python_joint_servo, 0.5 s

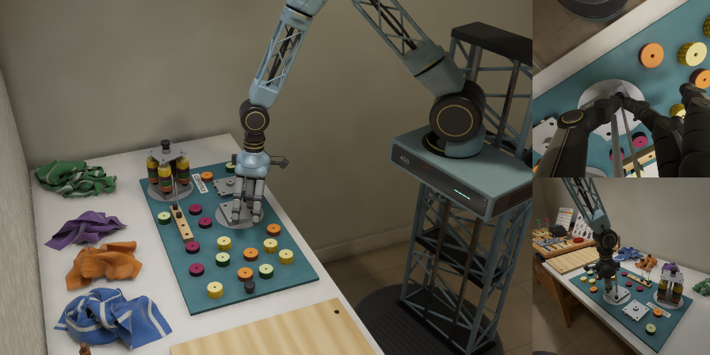R joints 56 40 20 120 -14 22 -72, 510 -325 72, 8 9 -99, 71 69 13, 0, tips 0 -13 176, 30 98 176, 0 10 178, -30 98 176. Torso joints 571. Camera 1274 897 1104, -46 -70 -55, -83 55 0
arm.servo_j([0.977, 0.693, 0.346, 2.099, -0.245, 0.386, -1.256])
arm.gripper.move(0.000)
arm.move_thumb(0.000, -0.013, 0.176)
arm.move_index(0.030, 0.098, 0.176)
arm.move_middle(0.000, 0.010, 0.178)
arm.move_ring(-0.030, 0.098, 0.176)
torso.move(0.571)

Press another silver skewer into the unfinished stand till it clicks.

arm.servo_j([1.005, 0.583, 0.380, 2.112, -0.179, 0.467, -1.213])
arm.gripper.move(0.002)
arm.move_thumb(0.000, -0.014, 0.176)
arm.move_index(0.030, 0.098, 0.175)
arm.move_middle(0.000, 0.011, 0.178)
